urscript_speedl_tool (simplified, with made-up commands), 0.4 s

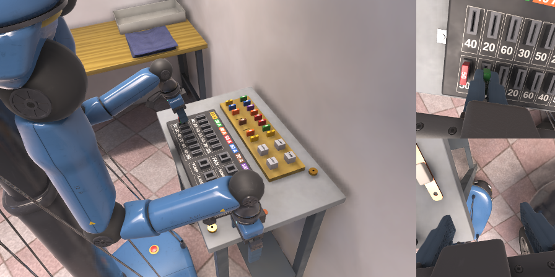R 45 740 390, 0 100 0, 34 0 -94, 94. L -145 723 885, 20 98 7, 34 0 -94, 8. Base. Camera 806, -5 69 73, 100 7 0

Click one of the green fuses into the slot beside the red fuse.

right: speedl(in_tool([0.000, 0.000, 0.000, 0.00, 0.00, 0.00]), a=5)
right: rq_move(0)
left: speedl(in_tool([-0.003, 0.000, 0.013, 0.00, 0.00, 0.00]), a=5)
left: rq_move(254)
set_base([0.000, 0.000, 0.000])
